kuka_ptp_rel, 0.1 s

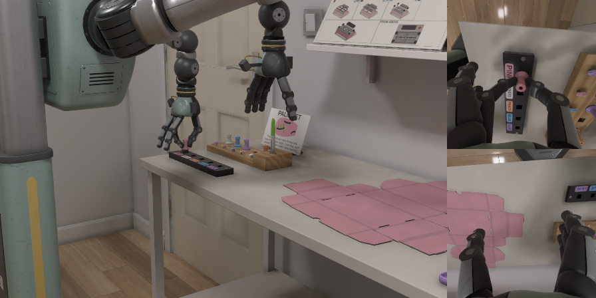R joints 118 46 -107 119 -84 18 70, 463 -225 208, 0 0 -100, -1 100 0, 126, tips 0 -75 145, 23 74 147, 0 74 147, -23 74 147. L joints 104 38 -120 116 -67 3 -16, 450 190 51, -4 0 -100, 100 -2 -4, 9, tips 0 14 145, 23 -79 145, 0 -13 147, -23 -79 145. Torso joints 688. Base. Camera -445 -1340 448, 55 80 -23, 83 -56 -1

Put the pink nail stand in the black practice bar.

L: PTP_REL {A1 -0.29, A2 -0.11, A3 -0.07, A4 -0.11, A5 0.16, A6 -0.26, A7 0.00}
L: GRIP(0.0)
